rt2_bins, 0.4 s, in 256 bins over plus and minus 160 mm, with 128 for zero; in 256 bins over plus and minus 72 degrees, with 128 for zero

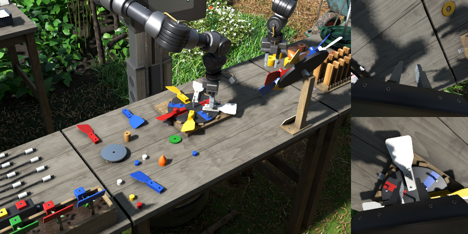R 388 61 69, 0 0 -100, 78 -62 0, 33. L 350 400 145, 0 0 -100, 62 78 0, 33. Base. Camera 1664 -814 1119, -71 38 -59, 48 88 0

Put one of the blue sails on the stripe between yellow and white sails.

0 116 104 159 128 128 120 179 128 128 128 128 128 128 179 128 128 128
